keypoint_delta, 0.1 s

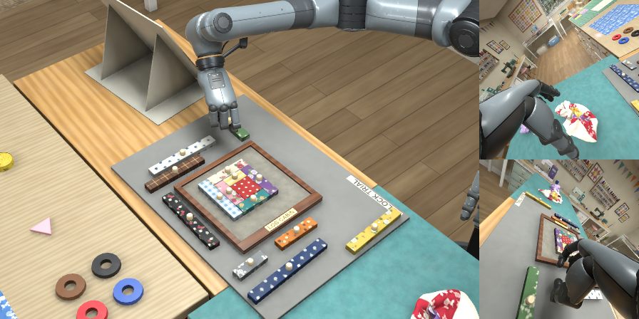R -33 1053 1174, 1 100 -7, 26 -7 -96, 11, tips 17 27 108, 26 65 110, 6 44 75, -13 40 66. L 403 826 753, 0 100 0, 58 0 81, 96, tips 17 13 122, 29 -106 123, 6 -107 125, -18 -107 121. Camera 1114, 0 70 71, 100 0 0

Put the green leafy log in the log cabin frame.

R503508537499501504500500495t500500500i499500500m500500500r500500500 L500500500500500500500500500
